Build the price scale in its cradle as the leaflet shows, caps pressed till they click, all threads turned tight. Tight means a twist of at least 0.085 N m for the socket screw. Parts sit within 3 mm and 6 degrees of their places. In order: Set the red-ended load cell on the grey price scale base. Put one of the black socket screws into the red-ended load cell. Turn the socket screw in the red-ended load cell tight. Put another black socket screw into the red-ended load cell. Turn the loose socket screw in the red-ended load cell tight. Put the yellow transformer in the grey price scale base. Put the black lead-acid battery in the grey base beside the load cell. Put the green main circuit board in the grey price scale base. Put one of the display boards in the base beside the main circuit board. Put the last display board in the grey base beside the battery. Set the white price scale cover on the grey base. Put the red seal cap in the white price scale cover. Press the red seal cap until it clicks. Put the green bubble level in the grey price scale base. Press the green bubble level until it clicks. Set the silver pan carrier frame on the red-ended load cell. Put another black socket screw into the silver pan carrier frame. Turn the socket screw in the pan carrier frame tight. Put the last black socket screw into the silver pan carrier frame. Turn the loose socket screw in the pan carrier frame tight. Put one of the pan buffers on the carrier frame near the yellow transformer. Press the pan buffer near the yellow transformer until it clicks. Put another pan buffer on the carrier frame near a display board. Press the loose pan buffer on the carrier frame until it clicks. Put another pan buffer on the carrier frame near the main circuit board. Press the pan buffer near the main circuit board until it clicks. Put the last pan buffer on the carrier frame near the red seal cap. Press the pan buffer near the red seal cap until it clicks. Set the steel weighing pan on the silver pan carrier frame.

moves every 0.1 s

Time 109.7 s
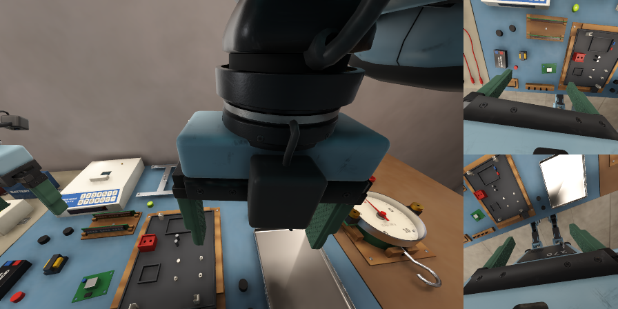C533 R507544273500600500600500496110e582501279 L403563298500600501600500497110e363511231

hold
R500497499e498504505 L500497500
R500490499e495509511 L500490499e502488497
R500483499501500500500e492508513 L500482499501500500500e503478496
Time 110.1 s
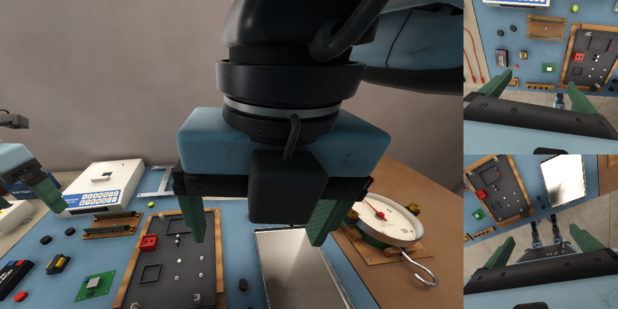C533 R507543274500600500600500496110e581505282 L403562298500600501600500497110e364511232

R500476499e491502511 L500475500e504472495
R500472499501500500500e491496506 L500471500501500500500e504469495
R500476499e494492502 L500475499e504471496
R500479499e496489499 L500478499e503472496
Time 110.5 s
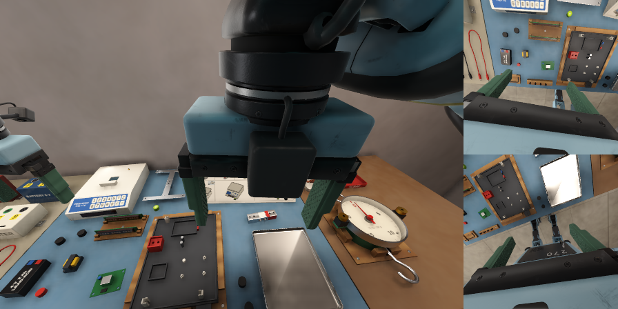C533 R507542278500600502600500496110e577515290 L403561303500600503600500497110e366509235

R500480499e496489498 L500481499500500500500e504472496
R500480499501500500500e497488496 L500480500501500500500e504472496
R500480500e497488495 L500480500e505471497
R500481500e497489493 L500481500e506471498
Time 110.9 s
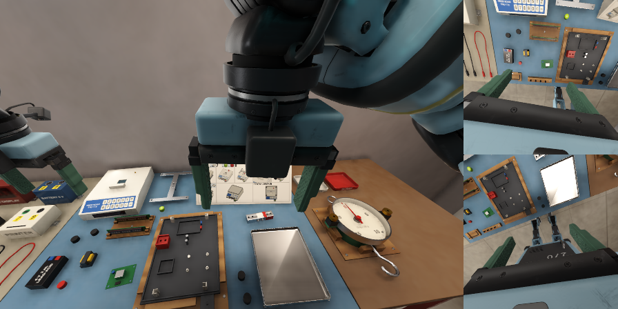C533 R507544286500600503600500496110e576520296 L403563311500600504600500497110e368508241

R500484502499500500500e498492492 L500485500499500500500e507472499
R500491503498500500500e499497491 L500492501e508475502
R500499504498500500500e498506497 L500500503498500500500
R500503503e498508501 L500504502
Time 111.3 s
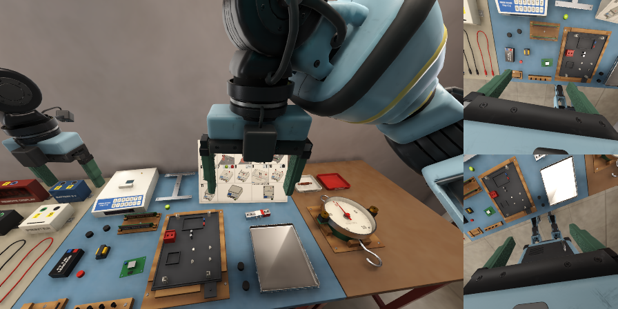C533 R507549296500600501600500496110e576526301 L403569320500600501600500497110e371505250

R500504502499500500500
hold
hold
hold
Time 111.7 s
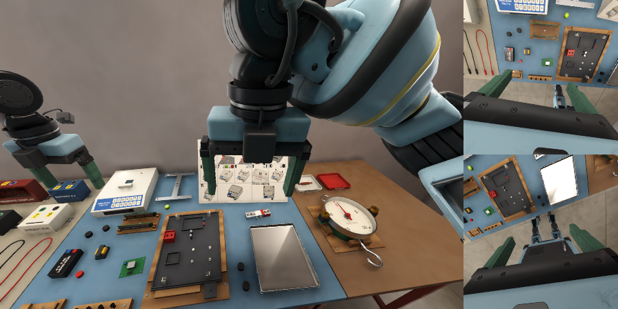C533 R507549295500600500600500496110e575528302 L403569320500600501600500497110e371506250

B499504504
L500499501 B497511511
B494519520
B491525527
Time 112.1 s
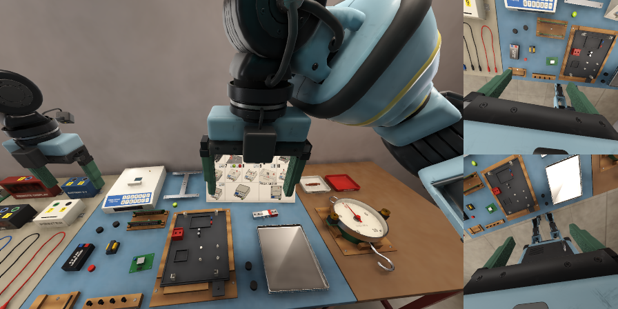C533 R507549295500600500600500496110e577528301 L403568320500600501600500497110e372505251

B490528530
B490529530
B492525526
B494518520
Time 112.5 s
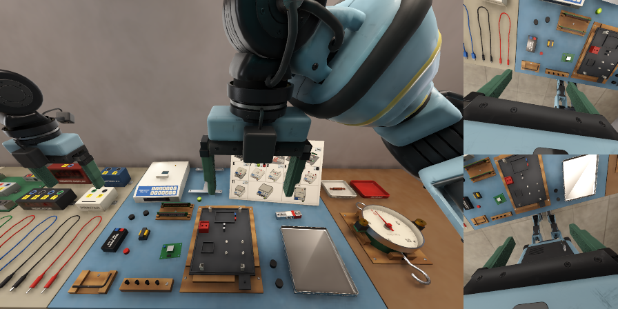C533 R507549295500600500600500496110e578528301 L404569320500600501600500497110e373506251

B497510511
hold
hold
hold
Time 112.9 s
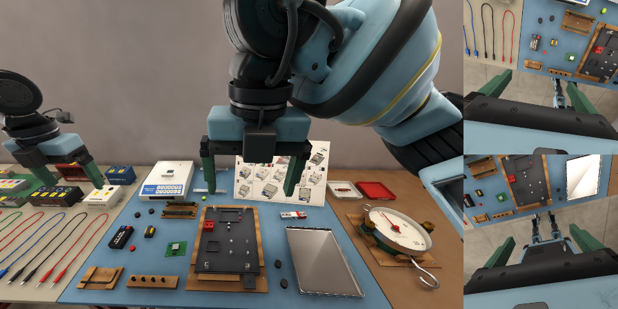C533 R507549295500600500600500496110e575528301 L403568320500600501600500497110e370506250

hold
hold
R502505503500503500460e508497498
R508512508500506500460e517494495
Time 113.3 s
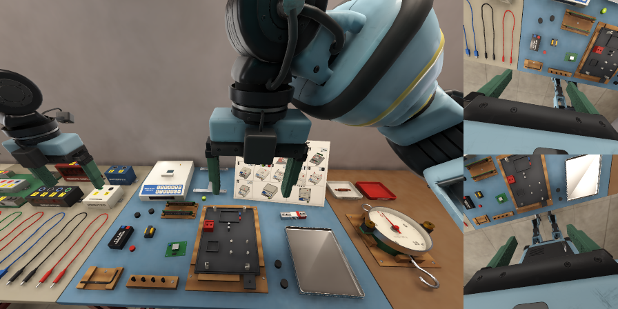C533 R508550296500600500600500495100e577527301 L404568320500600501600500497110e371506250

R515520515500510500460e527491491
R520527520500513500460e533488487
R523533524500516500471e533491486
R524535525500517500500e529503490 L500500500
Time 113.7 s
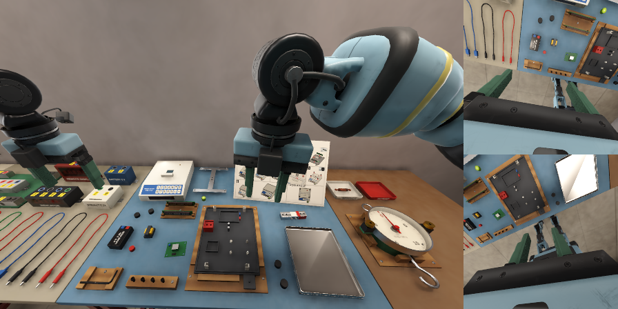C533 R517563305500600500596500473043e589523296 L403568320500600501600500497110e371506250

R524535526501518500500e525514495
R525537526500518500500e523520497
R525538526500518500500
R525535526501518500500
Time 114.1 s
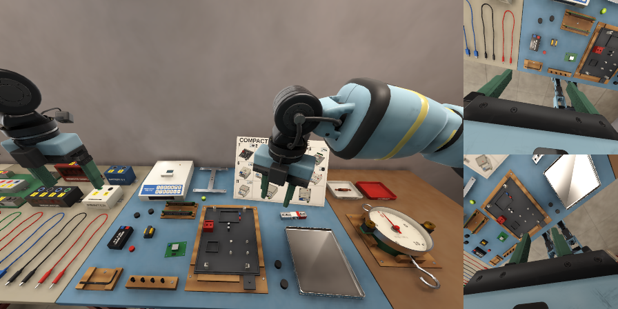C533 R528579316500600500586500448043e599531294 L404568319500600501600500497110e371506249

R525537526501518500500
R524536525500517500500
R524536526500518500500
R525536526500518500500
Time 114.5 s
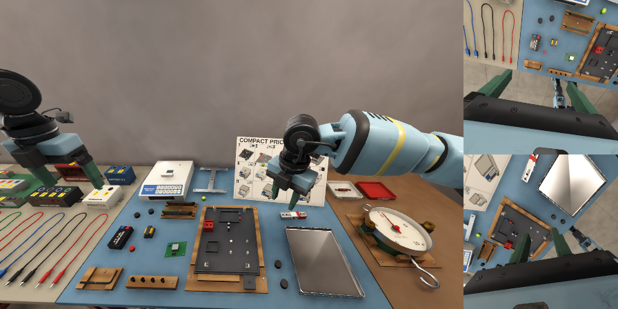C533 R537593325500600500571500429043e606540293 L404568319500600501600500497110e371506250

R525536525501517500500
R525537525501518500500
R524536526500518500500
R525536526500518500500
